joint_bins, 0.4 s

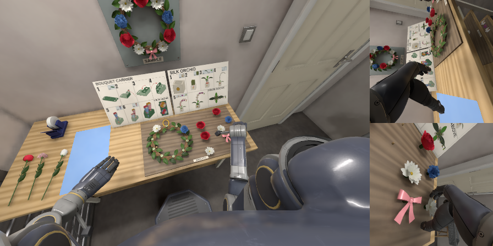R joints 17 -3 10 97 -23 -56 -4, 387 -445 30, -18 -40 -90, 91 -42 0, 73, tips 15 2 124, 24 90 125, 6 91 125, -10 40 66, -21 39 60. L joints 13 -30 33 124 70 -72 -123, 324 290 135, 64 24 -73, -44 89 -9, 96, tips 15 12 123, 21 -106 124, 4 -106 125, -13 -107 122, -28 -104 102. Torso joints 708. Base. Head -15 55. Camera 101 -19 709, 55 -15 -82, -26 -97 0

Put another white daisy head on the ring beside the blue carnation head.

128 128 128 128 128 128 128 129 128 137 129 128 117 128 128 118 128 128 128 128 128 128 128 128 128 128 128 128 128 128 255 128 128 128 128 128 128 128 128 128 128 128 128 128 128 128 128 128 128 128 128 128
